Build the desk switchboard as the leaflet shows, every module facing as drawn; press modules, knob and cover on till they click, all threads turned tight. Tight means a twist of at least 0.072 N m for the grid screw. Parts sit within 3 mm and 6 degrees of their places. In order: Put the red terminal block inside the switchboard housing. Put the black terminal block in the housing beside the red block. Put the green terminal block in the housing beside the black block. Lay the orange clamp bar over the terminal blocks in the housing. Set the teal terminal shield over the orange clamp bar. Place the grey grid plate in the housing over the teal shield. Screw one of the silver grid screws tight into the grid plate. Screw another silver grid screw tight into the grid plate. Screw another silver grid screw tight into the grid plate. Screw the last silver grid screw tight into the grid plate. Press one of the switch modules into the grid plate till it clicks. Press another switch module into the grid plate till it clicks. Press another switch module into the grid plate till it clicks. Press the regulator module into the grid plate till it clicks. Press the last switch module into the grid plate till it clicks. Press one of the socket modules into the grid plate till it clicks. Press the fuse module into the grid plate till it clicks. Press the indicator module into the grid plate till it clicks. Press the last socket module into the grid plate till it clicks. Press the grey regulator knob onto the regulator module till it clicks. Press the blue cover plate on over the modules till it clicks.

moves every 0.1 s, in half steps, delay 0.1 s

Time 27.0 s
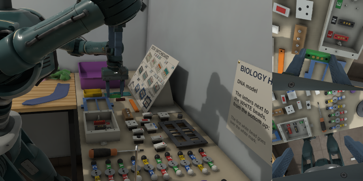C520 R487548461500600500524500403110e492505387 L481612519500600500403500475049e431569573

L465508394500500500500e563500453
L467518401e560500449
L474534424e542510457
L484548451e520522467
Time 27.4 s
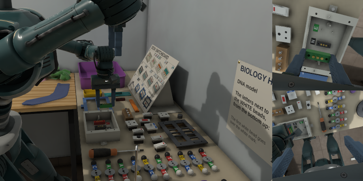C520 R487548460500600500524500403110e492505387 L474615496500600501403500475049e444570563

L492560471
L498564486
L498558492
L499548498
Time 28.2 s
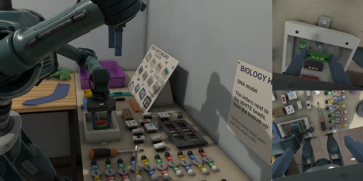C520 R487548461500600500524500403110e492505387 L471634488500600501403500475049e445579557

hold
L502514499
L502526499499500502500
L500518500
hold
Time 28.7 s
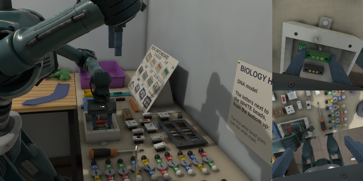C520 R487548461500600500524500403110e492505387 L472637488499600500403499475049e444580557

hold
L500502500
hold
L500502500502500499500
L499502498
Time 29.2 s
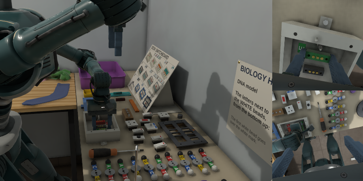C520 R487548461500600500524500403110e492505387 L472637488499600500403499475049e444580557

L500506500502498499500
L500512500
L500516500
L500516500
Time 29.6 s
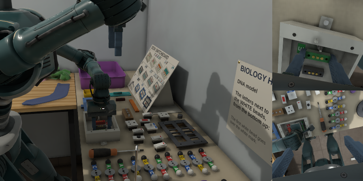C520 R487548461500600500524500403110e492505387 L471639488499600502403500474049e444581556

hold
hold
hold
L500506500500500500510
hold
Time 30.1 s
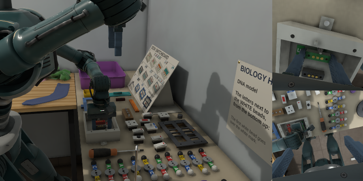C520 R487548461500600500524500403110e492505387 L471641488500600501403500474049e444581556

hold
hold
L500484500
L498458501
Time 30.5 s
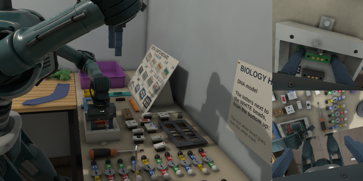C520 R487548461500600500524500403110e492505387 L471641488500600501403500474059e443582556

L499430502
L502404506
L512398526
L522410554
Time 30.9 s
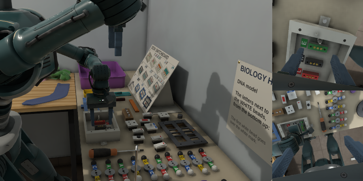C520 R487548461500600500524500403110e492505387 L472627488500600501404500474059e446576558

L534438580501502502500
L543472598
L550492606
L550498608
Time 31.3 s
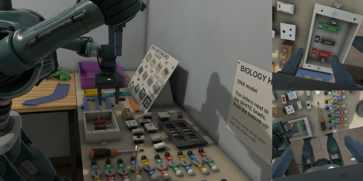C520 R487548461500600500524500403110e492505387 L478613505500600501403500475059e441566568

L550500606
L548500609499500498500
L550500608
L550500608500500500500
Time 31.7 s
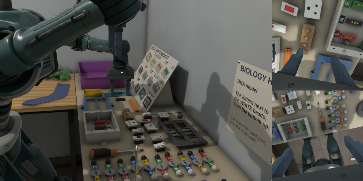C520 R487548460500600500524500403110e492505387 L489612529500600500403500475059e431561576

L550504606500500500500
L550512606
L543530592
L531556564
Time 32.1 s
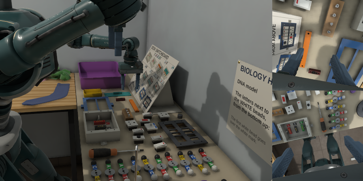C520 R487548460500600500524500403110e492505387 L499614553500600500403499474059e429559578

L519568536
L508564514
L502546501499500498500
L500522500
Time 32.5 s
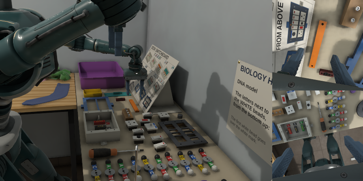C520 R487548461500600500524500403110e492505387 L503626563500600500403500475059e430563576

L500504500500500500500
hold
hold
hold
L504514491500500500473
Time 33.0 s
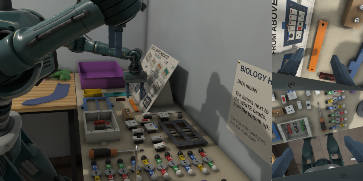C520 R487548461500600500524500403110e492505387 L503629563500600500403500475059e430564576

L505530482
L505544482
L503550489
L503544495
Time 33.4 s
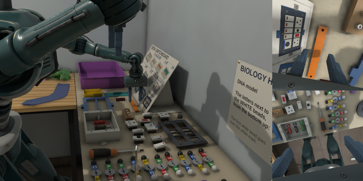C520 R487548460500600500524500403110e492505387 L504635561500600500403499475037e432566574

L499532498
L500516500
hold
hold
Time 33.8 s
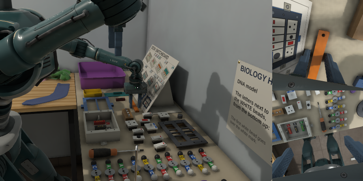C520 R487548461500600500524500403110e492505387 L504642560500600500403500475032e433569572

hold
L500500500500500500477
hold
hold
hold
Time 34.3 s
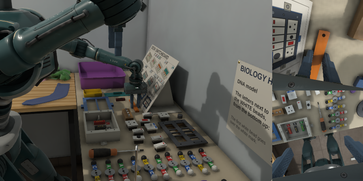C520 R487548461500600500524500403110e492505387 L504642560500600500403500475020e433569572

hold
hold
L499484498
L497458497
L493428490
